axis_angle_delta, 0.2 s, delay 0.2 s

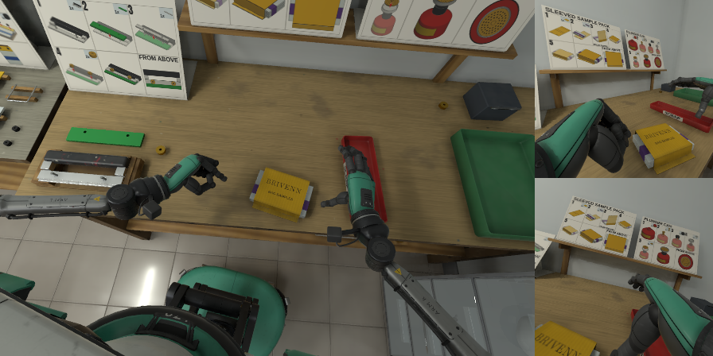R 490 -229 143, 50 46 -73, 84 -6 54, 96, tips 15 -27 114, 21 121 114, 4 121 116, -13 122 112, -28 117 93. L 418 42 133, 21 -72 -66, -92 8 -38, 0, tips 21 -44 80, 18 -48 125, 6 -44 74, -10 -40 66, -22 -39 60. Base. Camera 202 -108 714, 39 6 -92, 24 -97 4

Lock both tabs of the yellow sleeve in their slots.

right position: 0.4 -1.4 0.4; rotation: 0.70 -0.64 0.30 3.3; gripper: 9.6; thumb: 0.0 0.0 0.0; index: 0.0 0.0 0.0; ring: 0.0 -0.1 0.0; little: 0.0 0.2 -0.1
left position: 0.0 0.0 0.0; rotation: -0.36 0.88 -0.32 0.1; thumb: 0.0 0.0 0.0; index: 0.0 0.0 0.0; middle: 0.0 0.0 0.0; ring: 0.0 0.0 0.0; little: 0.0 0.0 0.0
base: 0.0 0.0 0.0
